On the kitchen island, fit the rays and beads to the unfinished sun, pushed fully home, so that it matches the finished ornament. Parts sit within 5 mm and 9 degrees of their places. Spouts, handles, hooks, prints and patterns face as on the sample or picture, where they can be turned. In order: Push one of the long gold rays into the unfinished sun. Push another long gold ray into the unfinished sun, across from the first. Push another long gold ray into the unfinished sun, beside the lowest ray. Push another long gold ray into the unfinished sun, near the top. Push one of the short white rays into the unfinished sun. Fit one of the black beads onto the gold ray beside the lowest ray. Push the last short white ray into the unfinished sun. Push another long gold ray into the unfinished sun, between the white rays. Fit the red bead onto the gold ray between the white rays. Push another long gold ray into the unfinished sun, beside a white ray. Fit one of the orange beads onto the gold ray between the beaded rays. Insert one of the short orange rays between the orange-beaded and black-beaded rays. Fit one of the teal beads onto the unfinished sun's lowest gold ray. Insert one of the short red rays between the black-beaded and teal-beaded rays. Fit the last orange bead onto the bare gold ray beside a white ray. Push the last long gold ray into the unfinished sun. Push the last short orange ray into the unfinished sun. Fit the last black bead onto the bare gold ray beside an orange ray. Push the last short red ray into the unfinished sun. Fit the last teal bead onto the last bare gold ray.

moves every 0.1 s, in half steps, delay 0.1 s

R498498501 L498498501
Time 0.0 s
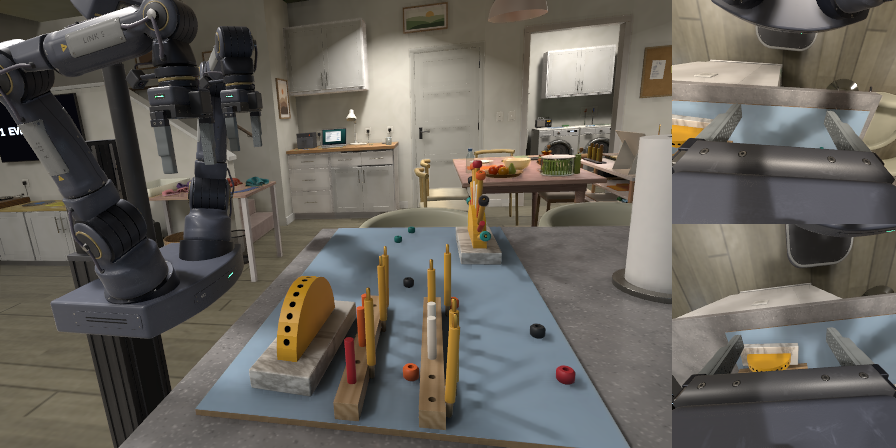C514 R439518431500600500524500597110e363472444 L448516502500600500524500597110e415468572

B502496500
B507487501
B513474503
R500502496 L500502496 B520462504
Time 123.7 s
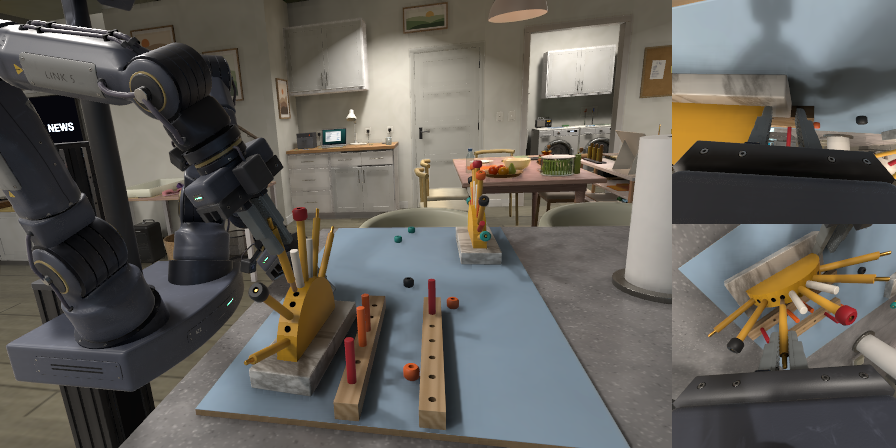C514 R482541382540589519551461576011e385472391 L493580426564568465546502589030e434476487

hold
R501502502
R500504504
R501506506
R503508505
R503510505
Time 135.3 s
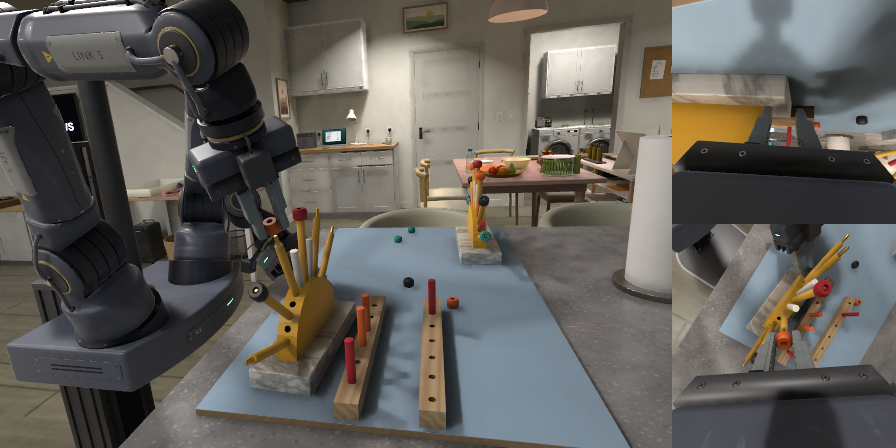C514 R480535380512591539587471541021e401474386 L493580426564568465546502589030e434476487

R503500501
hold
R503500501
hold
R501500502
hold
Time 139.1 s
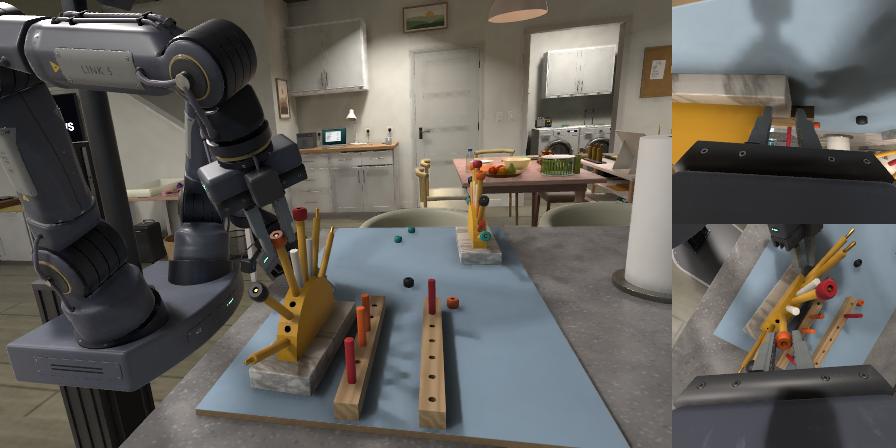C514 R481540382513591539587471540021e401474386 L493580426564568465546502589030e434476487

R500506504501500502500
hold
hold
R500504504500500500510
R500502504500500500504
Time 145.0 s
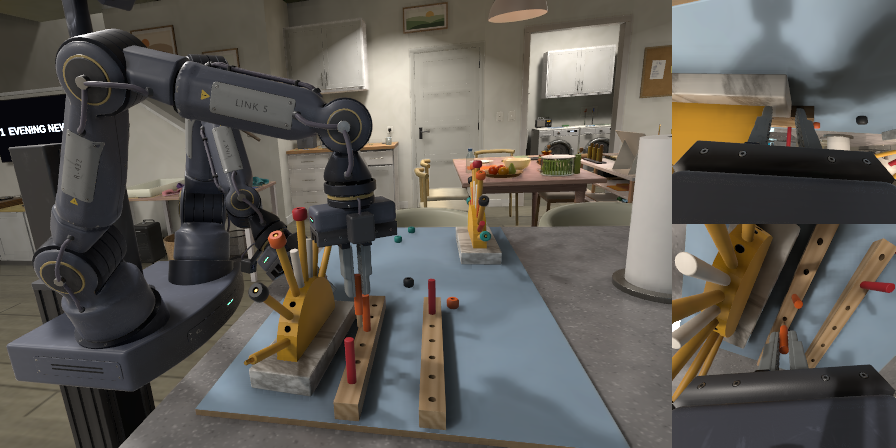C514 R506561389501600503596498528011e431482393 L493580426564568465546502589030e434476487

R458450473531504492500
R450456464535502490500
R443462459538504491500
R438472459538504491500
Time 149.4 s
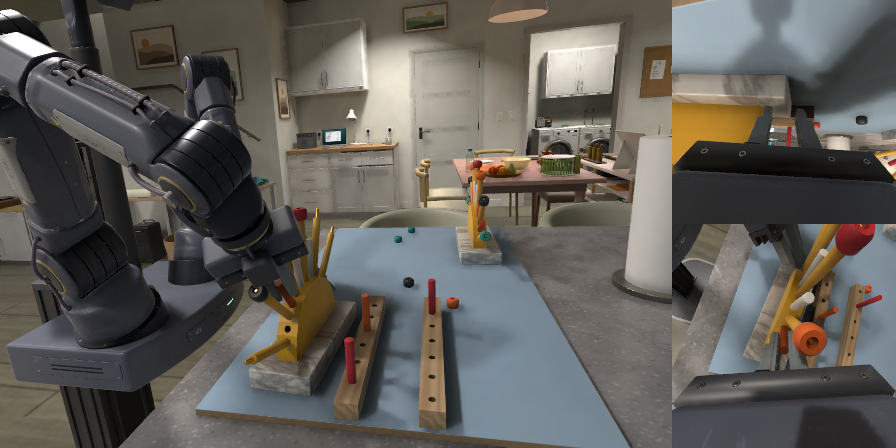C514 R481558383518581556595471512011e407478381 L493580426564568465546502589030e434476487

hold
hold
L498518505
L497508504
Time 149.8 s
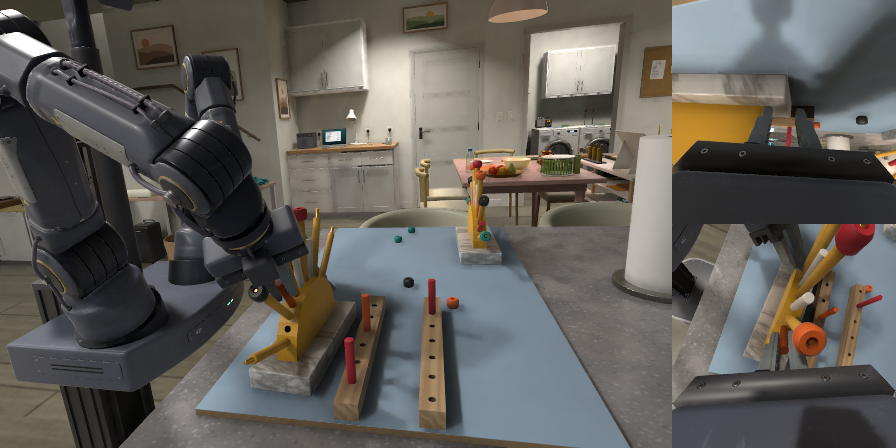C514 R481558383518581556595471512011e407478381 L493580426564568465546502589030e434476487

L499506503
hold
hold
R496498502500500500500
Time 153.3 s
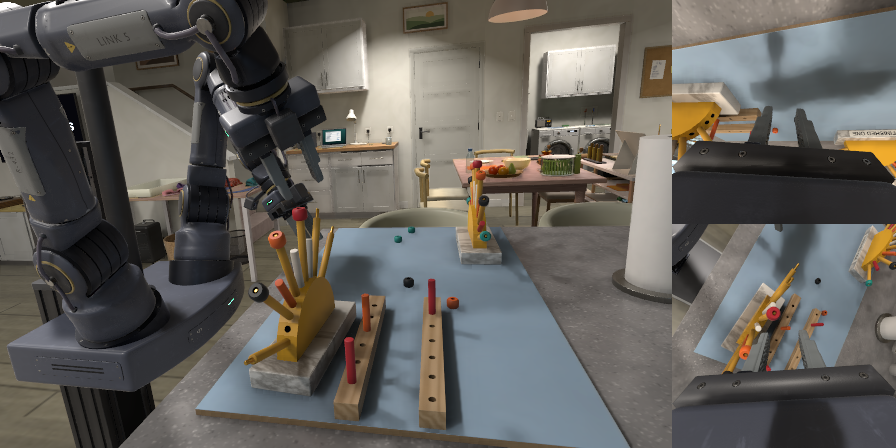C514 R491523394521586547585460534038e403474387 L486565466548584475546501589030e425469535

R536506604481476478500 L497500563506500508500
R535510605481476478500 L497498563504500509500
R531514603482478480500 L499498563505500511500
R530518605481478478500 L501498564507500510500
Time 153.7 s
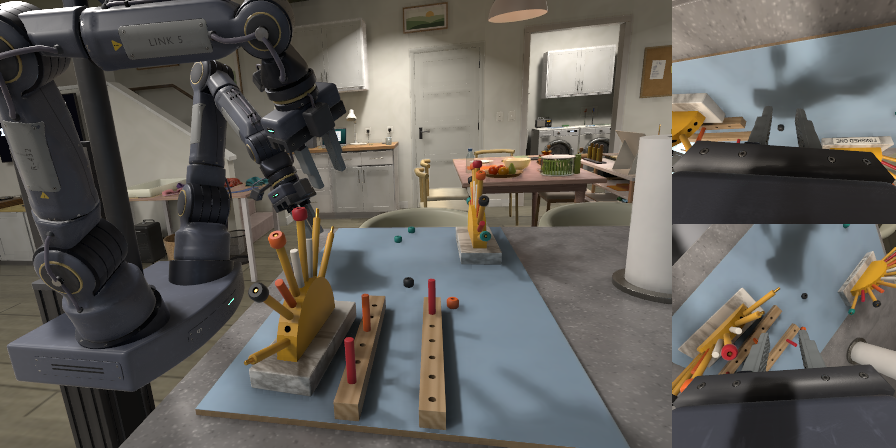C514 R499524413526588539573455552038e405473390 L486566478543587477546500589030e420471544

R531522603481478478500 L503496567507500510500
R531524603482478480500 L502492570505500511500
R530528605481476478500 L504490569505500511500
R529530603481476478500 L506490568507500510500
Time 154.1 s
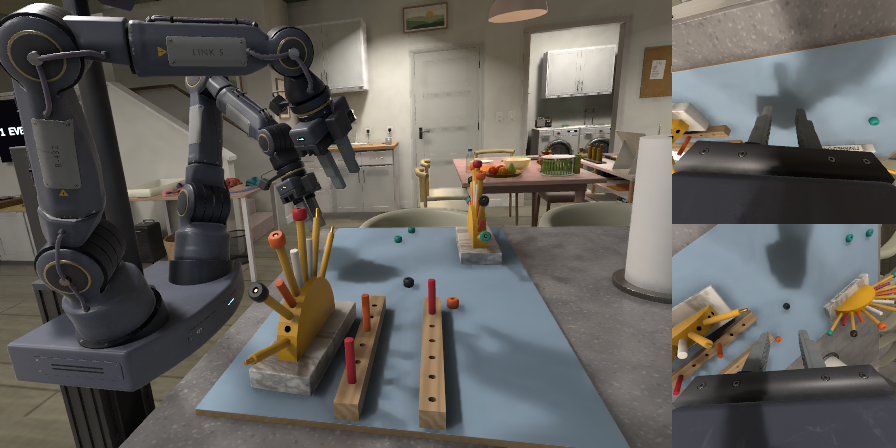C514 R507529438535589531553455572038e413473396 L487565494535592481546501589030e415472550

R528532602483476477500 L508488567507500510500
R530534601483476477500 L509486569507500510500
R529536597482478480500 L509484566505500511500
R528536595482478480500 L511482566505498511500
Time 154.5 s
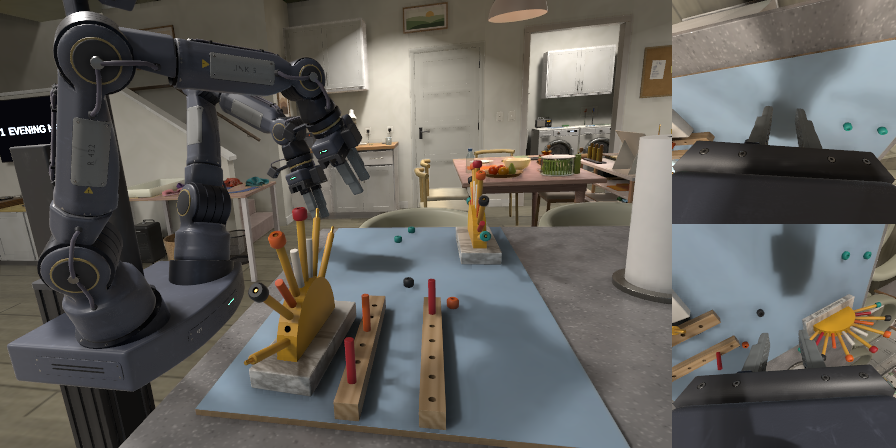C514 R513535458542587526534458584038e423474405 L489563507528595485546500589030e411473552

R528540600481476478500 L511480566507500510500
R529542597481478478500 L510480564507500510500
R530544596481478478500 L513478565507500510500
R530544592481478478500 L514478562507500510500
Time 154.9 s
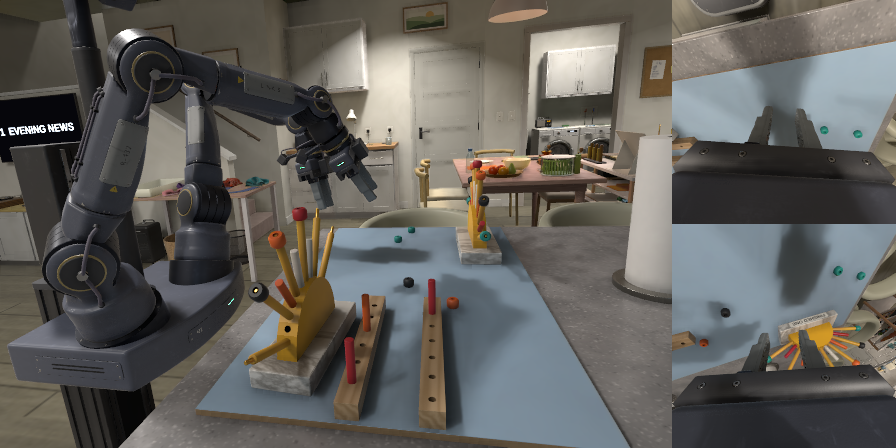C514 R520544480551583521513468594038e433478421 L492559522521597489546500589030e411473552

R530546592483476477500e537538578 L513476560505500511500
R530548592483476479500 L513476560505500511500
R532552591482476480500 L513476560507500510500
R532554586482478480500 L512478558505500506500
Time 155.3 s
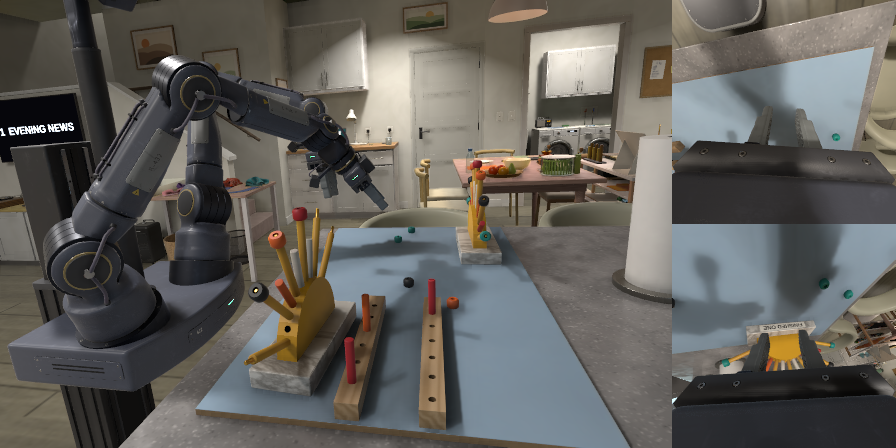C514 R528556503561577519490483598038e441486438 L496553537512599493546501589030e414472549

R533556584483480479500 L511480555504500503500
R533558579488486484500 L509482547501498502500
R533560573493490490500 L506484541
R530558559 L507486532
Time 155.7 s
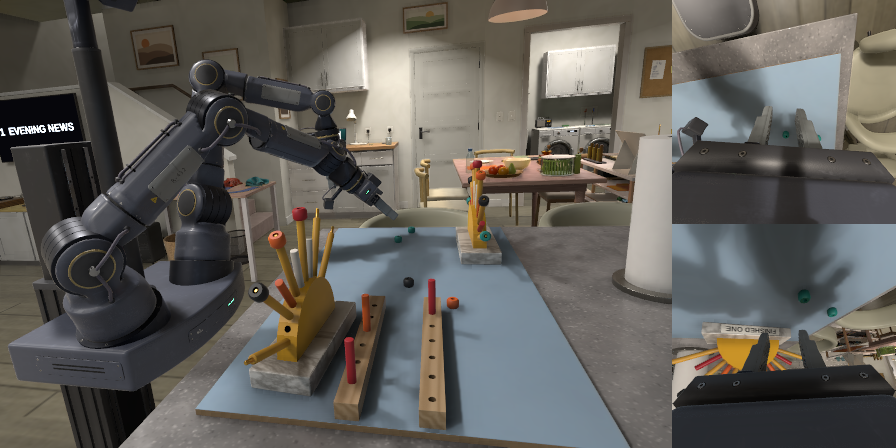C514 R536568522568571520474498597038e446499456 L499549550508600495546500589030e418472547

R524552542 L504490527
R514540524 L501492520
R505530511 L500494513
R500512500 L498496505
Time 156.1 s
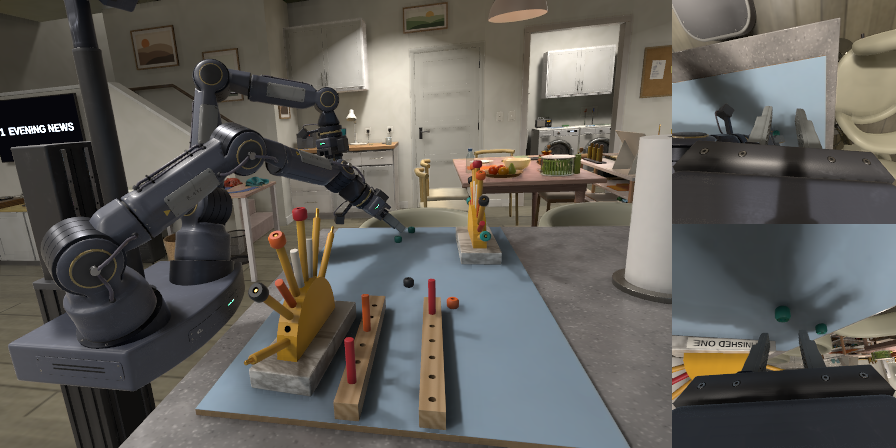C514 R541580533569570520472500596038e451514466 L500547556508600495546501589030e420471546

hold
hold
hold
hold
hold
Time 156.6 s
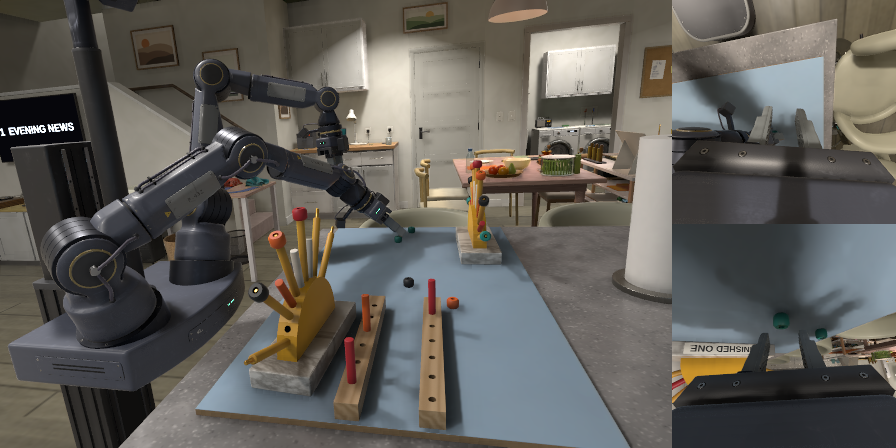C514 R542582533569570520472500596038e451515466 L500547557508600495546500589030e420471546

L496498497
R498498496 L497496495
L497496495
hold
R496498497
hold
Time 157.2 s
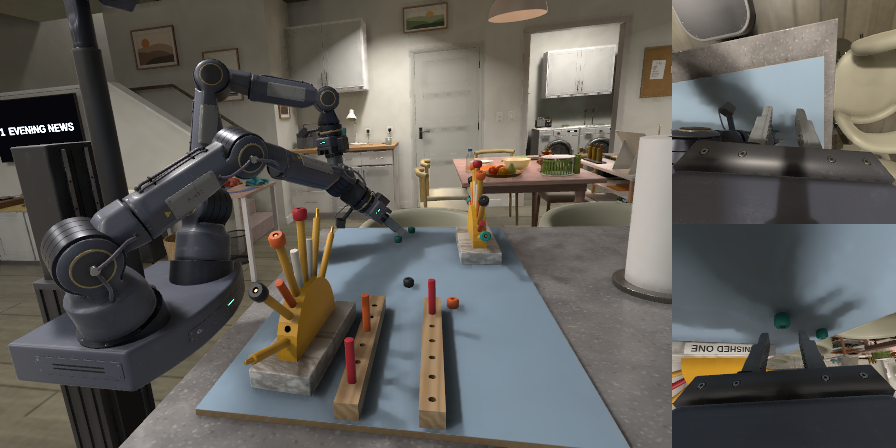C514 R542582533569570520472500596038e451515466 L500547556508600495546500589030e420471546

R496502497 L496498497
R496514497
R495524498499500498500
R496522500
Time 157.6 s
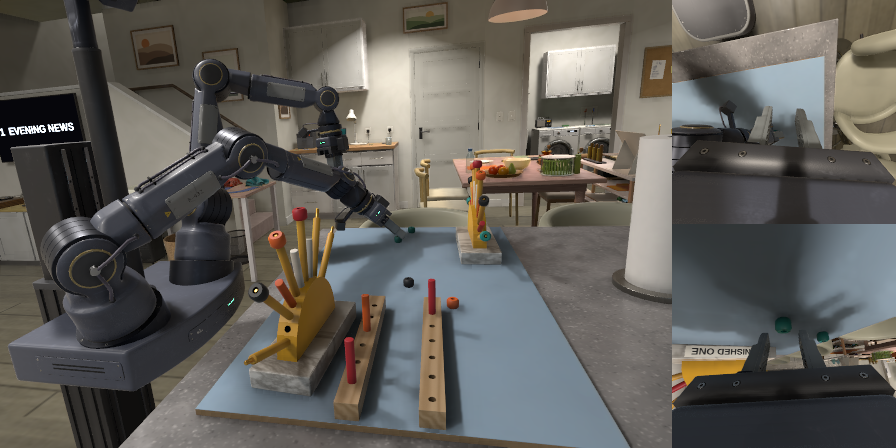C514 R542584532569570520472500596038e451515466 L500547556508600495546500589030e420471546

R497512499
hold
R496500497
hold
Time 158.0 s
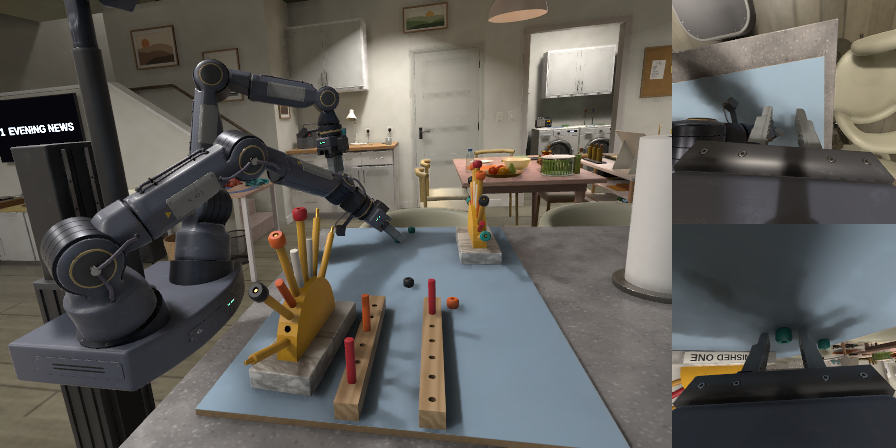C514 R541587532569569520472500596038e451516468 L500547556508600495546500589030e420471546

R497498499
R497498499500500500462
hold
hold
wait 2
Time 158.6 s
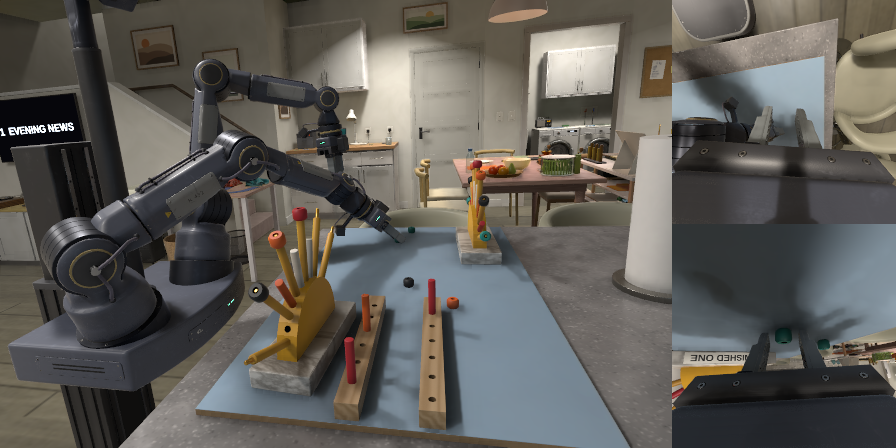C514 R541587533569569520472500596031e451517468 L500547556508600495546500589030e420471546

hold
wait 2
R498492496 L496496497
R496476497 L496490491
R491458491501502502500 L494486478
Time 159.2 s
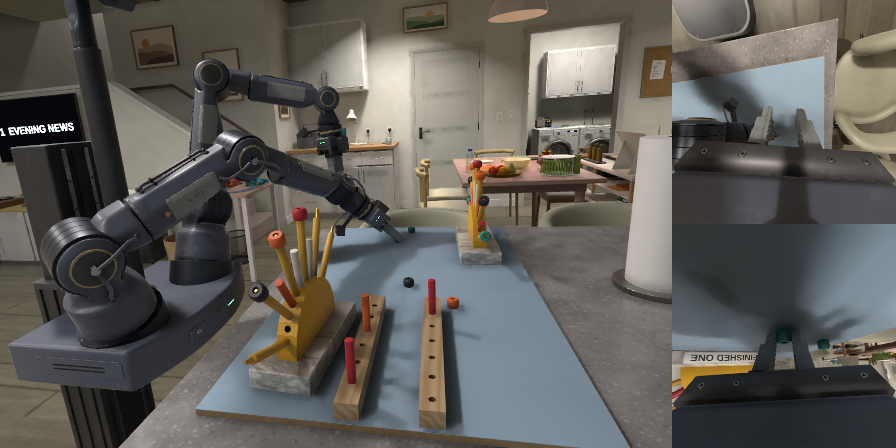C514 R541587533569569520472500596020e451516467 L500547556508600495546500589030e420471546

R478440477504504503500 L492488464
R462434458506508504500 L489494450500500496500
R447440439511514508500e468414451 L487502435497502493500
R436454426514520511500e464416444 L484510430496500491500
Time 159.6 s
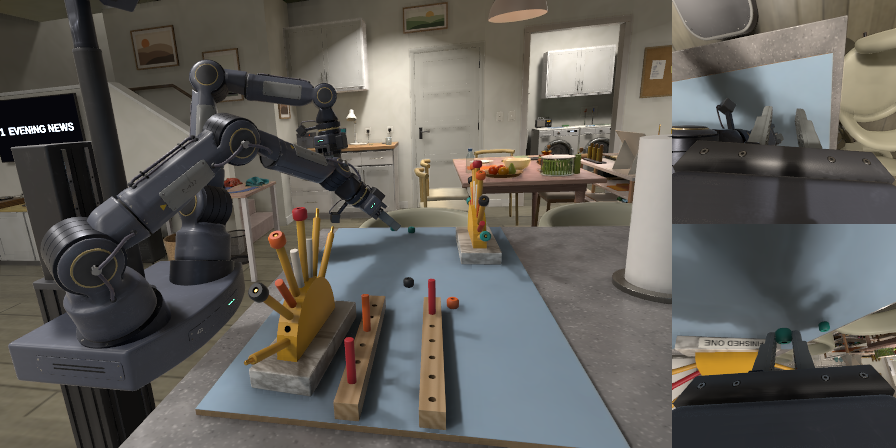C514 R537576528569570519475497597020e447505463 L499545549509599495546500589030e416472548

R434462418516526515500 L484514425495500489500
R433470415518528516500 L485516423495500489500
R430474414518528516500 L485516423494500487500
R431480411518526516500 L486514425494500487500
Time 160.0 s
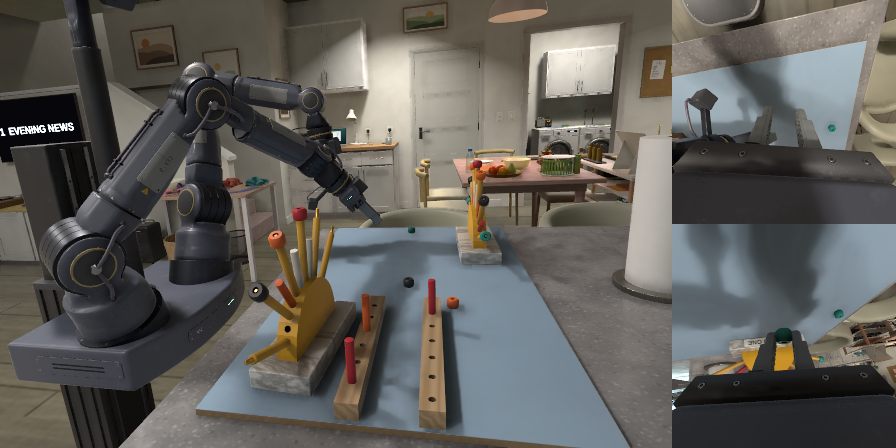C514 R525568514566573517490486599020e438488450 L496548536516598492546500589030e411473551

R434484412518526516500 L484512425492500488500e493508517
R435486411518528516500 L484510425493500490500
R435486411518528516500 L486508425495502489500
R436488408518528516500 L485508423494500487500
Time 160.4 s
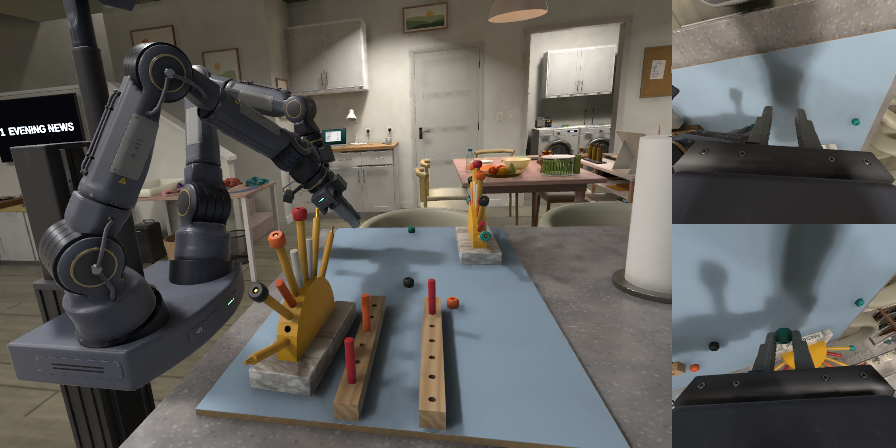C514 R509563493560578515515470594020e426476437 L493551518525596487546500589030e409474554

R440490407518528516500 L485508423494500487500
R439490405518528516500 L486506420492500488500
R440492402518526516500 L487504422494500487500
R442494401518526516500 L487506422494500487500
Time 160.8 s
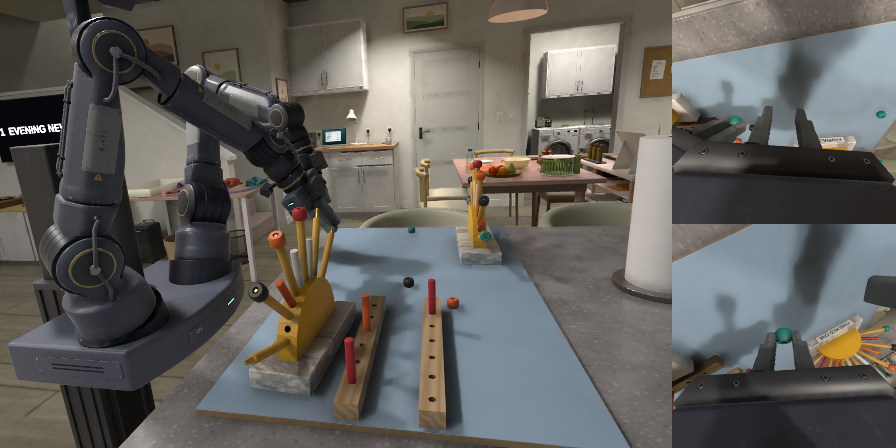C514 R498561476555582515534461586020e415470421 L491553504532593484546500589030e410474554

R445494404518528516500 L488506424495502489500
R447494403518528516500 L490506423493500490500
R451496402518526516500 L491508425492500488500
R454496403518526516500 L492508426494500487500
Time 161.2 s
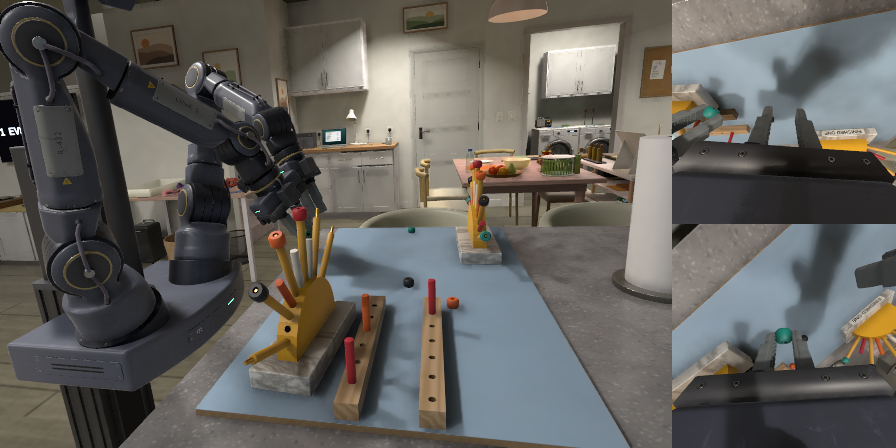C514 R484560453549586517557454569020e401469404 L488555485541589479546500589030e415472549

R455498402518528514500 L491510431495500489500
R457498401518528514500 L493512435493500490500
R460498402518526516500 L494514441494500492500
R463498400518526516500 L495514443496500491500
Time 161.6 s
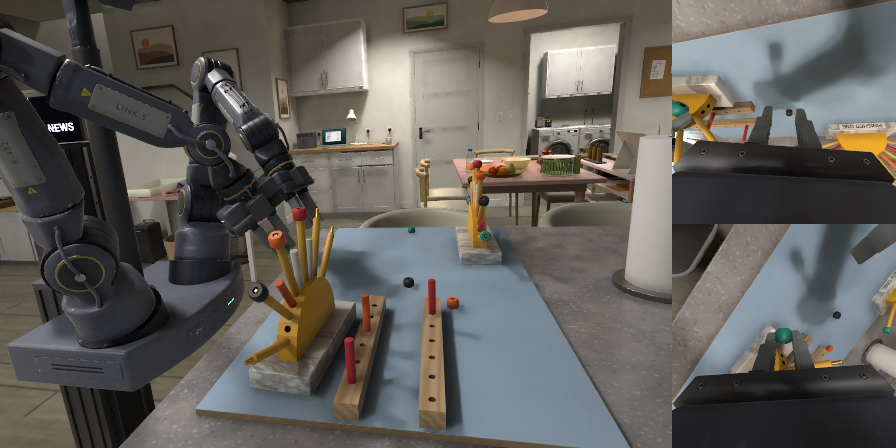C514 R474559431543588520574453548020e385471393 L487557469548584475546500589030e422470541

R468500400518526514500 L497514444496500491500
R473502398518526514500 L498516445496500491500
R477502396517526516500 L499520447496500491500
R479504395517526516500 L498522450494500492500
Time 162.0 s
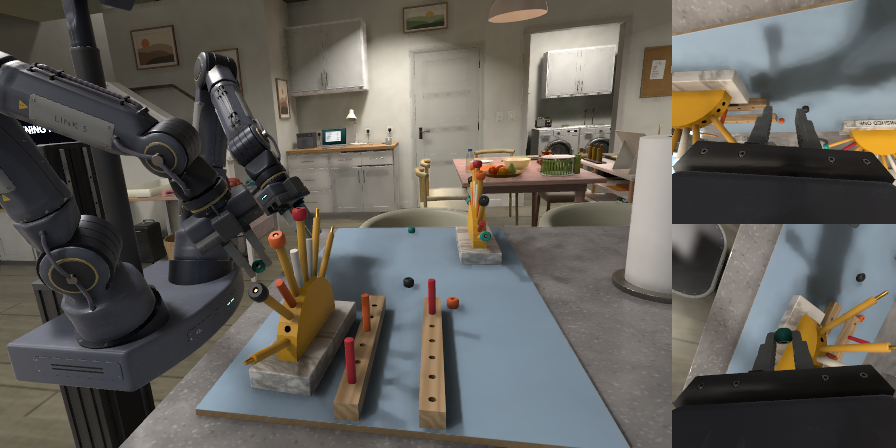C514 R468559412539589525585455529020e374473391 L486560458553581473546500589030e428468530

R485504394518528514500 L499522452494500492500
R490506396518526514500 L500522453496500491500e504502434
R496506393518526516500 L502524453496502491500e501504428
R500508394518526514500 L504526454496500491500e506506429
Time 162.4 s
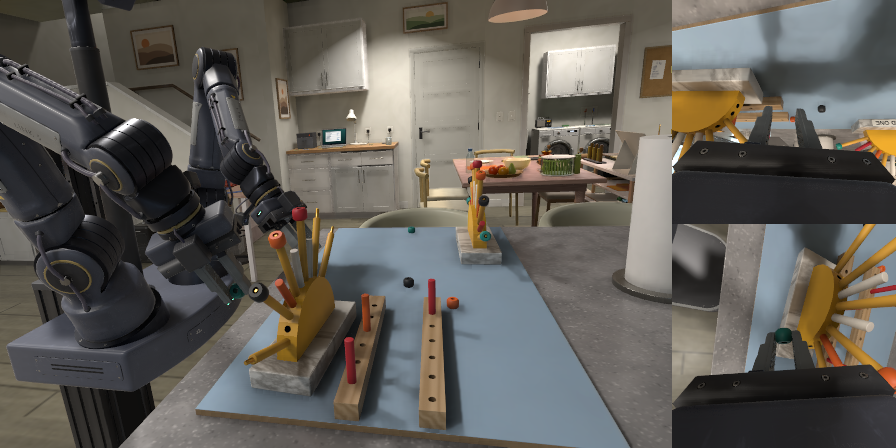C514 R463561387534589531593463502020e378472392 L486566446558576470546500589030e430468516

R508508396515524513500 L506530453494500492500e511512426
R514510400512520512500 L508532452495500494500
R522512407508512507500 L511532457
R526512419504506503500 L512528465499500498500
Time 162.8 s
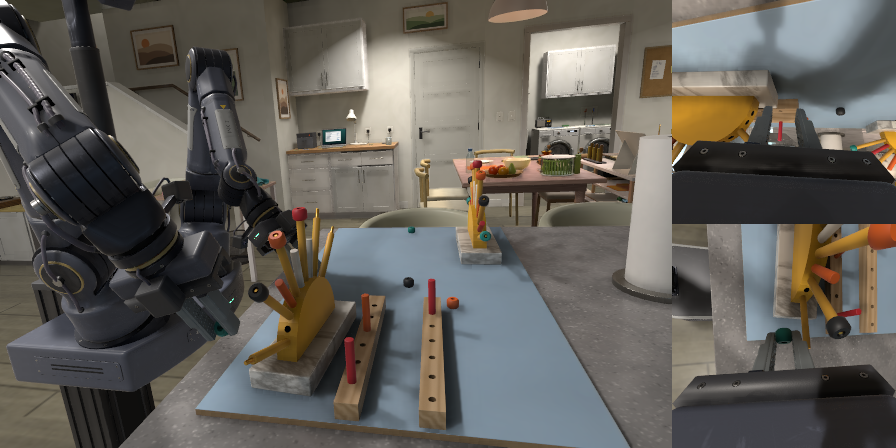C514 R464562366531588536595473484020e399472391 L488572436562572468546500589030e432471500

R528512433 L516524473
R524510462 L516518482
R515508495 L513514490
R507504514 L507508497
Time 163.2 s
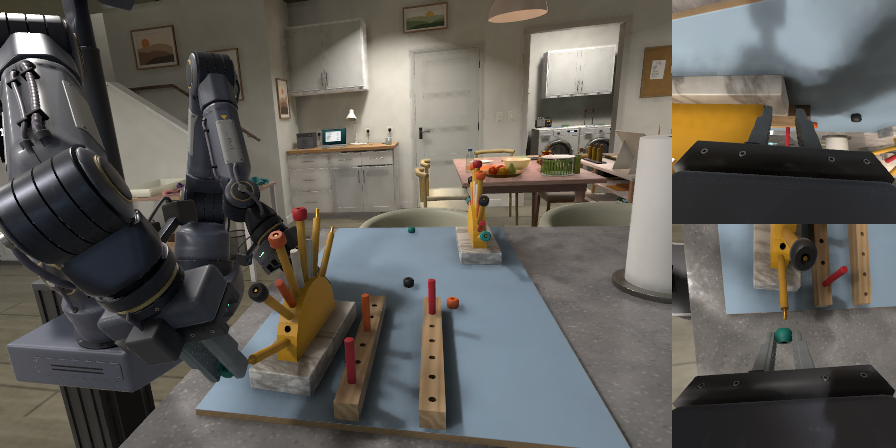C514 R471566349531588537595476479020e414478385 L491579428563571468546500589030e436475491

L502502499
hold
R499498503
hold
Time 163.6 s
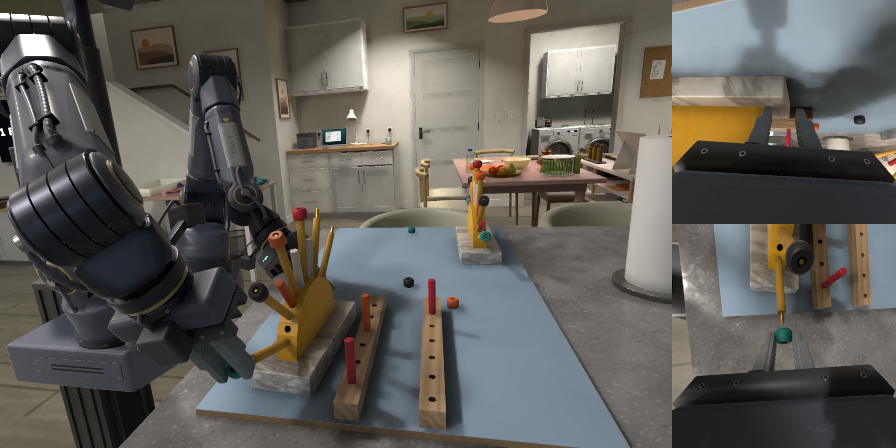C514 R472566350531588537595476479020e414478386 L493580427563571468546500589030e437476489

hold
hold
R499498507 L498498505
L499498507
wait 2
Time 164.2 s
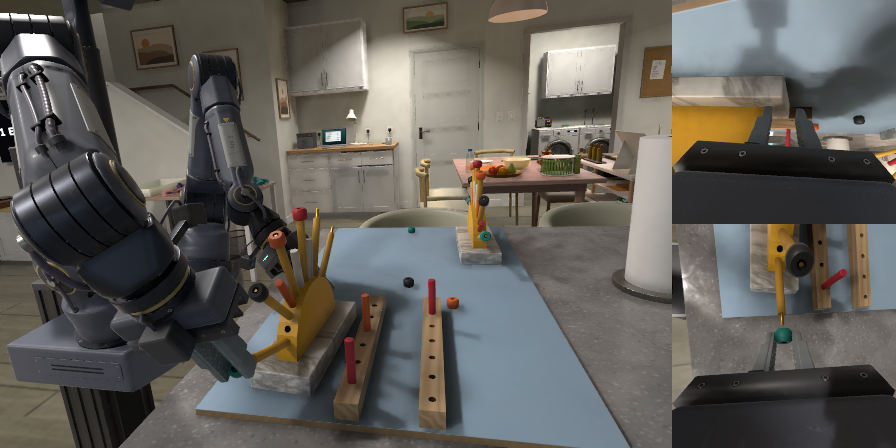C514 R472566351531588537595476479020e414477386 L493580428563571468546500589030e437475490

R499498503
hold
L499502503
L498506501
L498512501
L497516499
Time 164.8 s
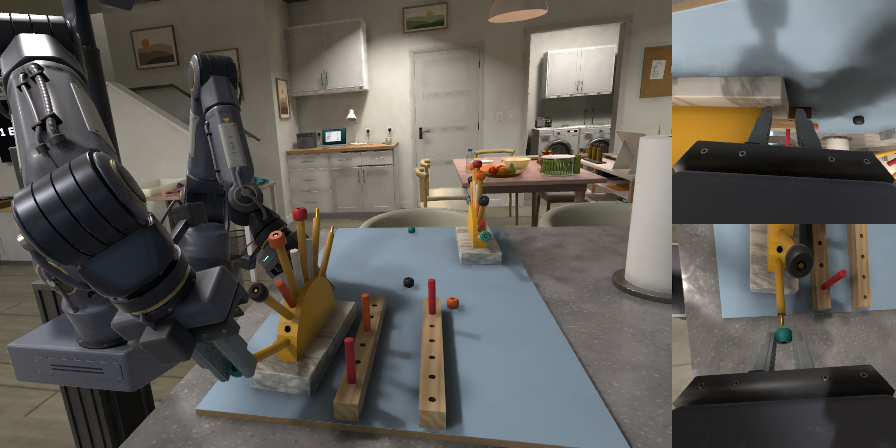C514 R472566351531588537595475479020e414477386 L493580428563571467546500589030e437476490

L497518499
hold
R499498503 L498520505
hold
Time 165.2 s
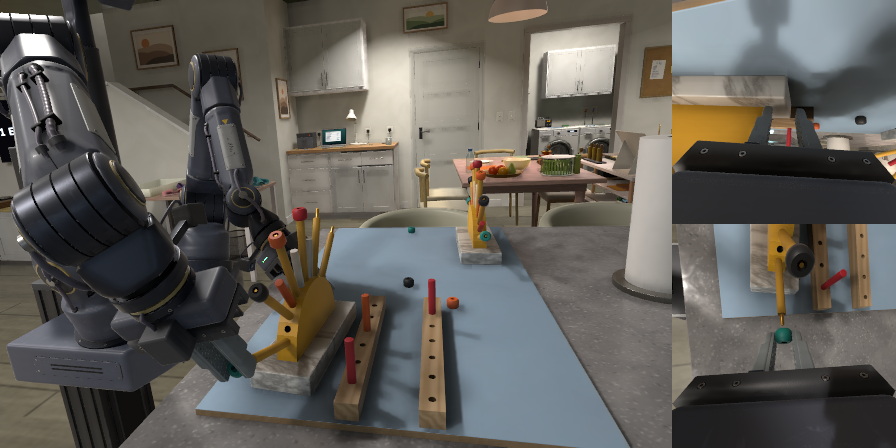C514 R472566351531588537595475479020e414478386 L493580427563570466546501589030e437476489

hold
R499498503
R500500504 L496524506
R501502506 L496528506
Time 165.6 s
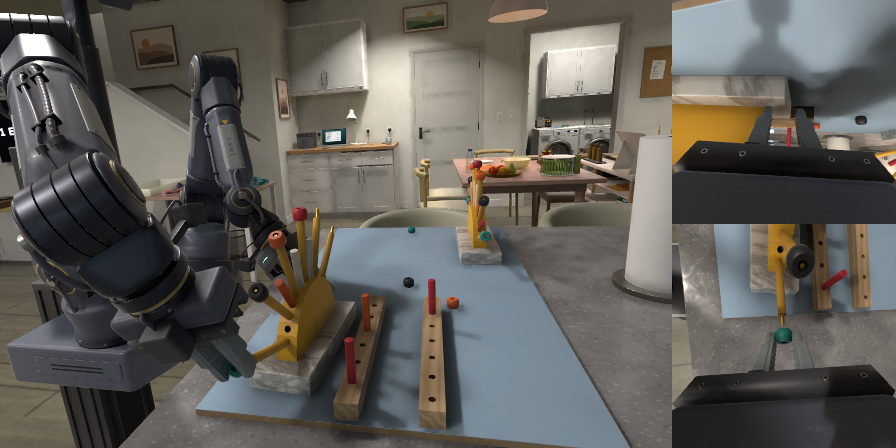C514 R472567351531588537595475479020e414478386 L493580427564569466546501589030e437476489

R502504510 L496528506
R502502510
R502500510
R502500510
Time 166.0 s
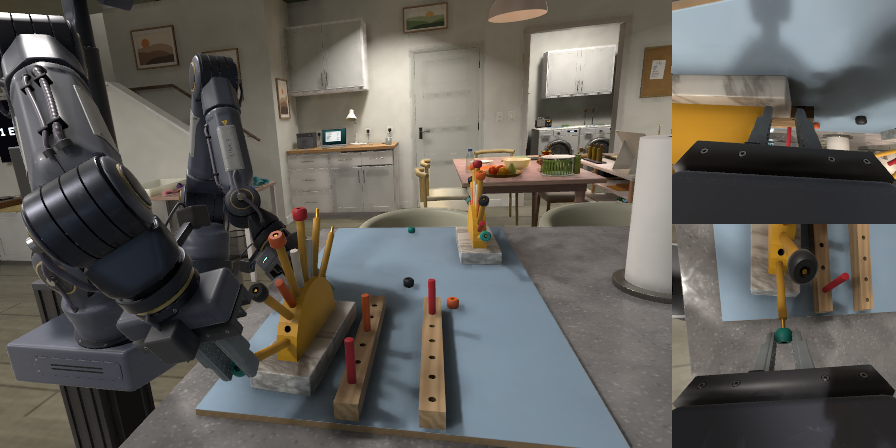C514 R472567353531588537595475479020e414477386 L493580427564569466546502589030e438476489

R502502514
R503502516
R504502518
R505504520
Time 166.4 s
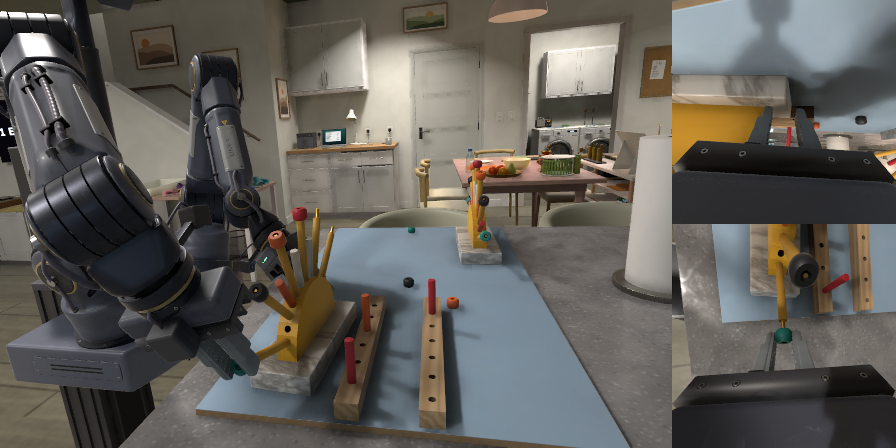C514 R472568354531588536594475479020e413477387 L493580427564569466546502589029e438476489

R505504520
R504502518
hold
hold
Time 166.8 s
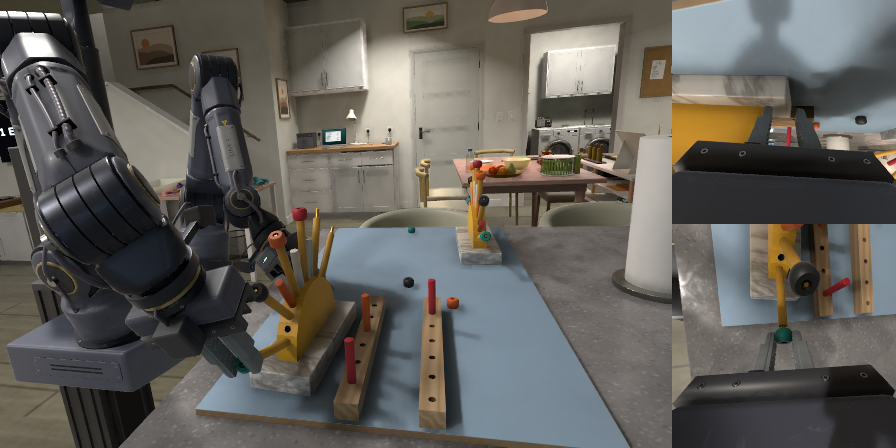C514 R473568355531588536594475479020e413476387 L493580427564569466546502589030e438476489

hold
R502502514
R504502518
R505502520
R506504522
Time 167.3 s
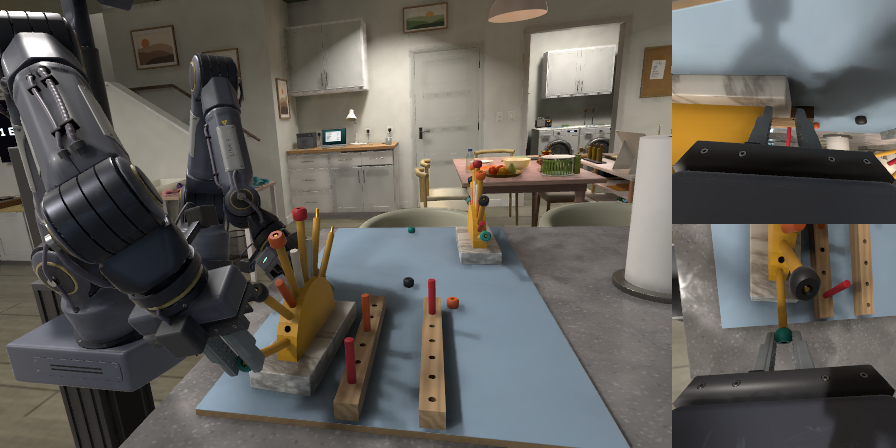C514 R473568356531588536594475479020e413476387 L493580427564569466546502589030e438476489

R507504523
R507506528
R508506531
R509508533
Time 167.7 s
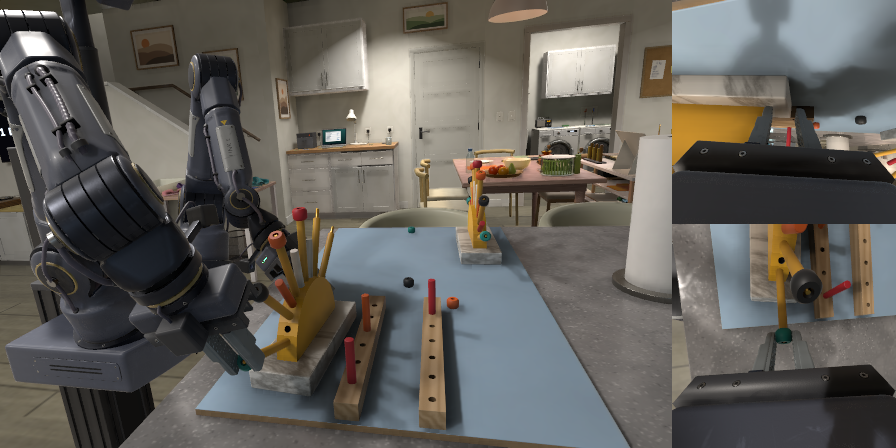C514 R473568356532588535594475478020e412476388 L493580427564569466546501589029e438476489

R511510537
R512510539
R502498504500500500500
hold
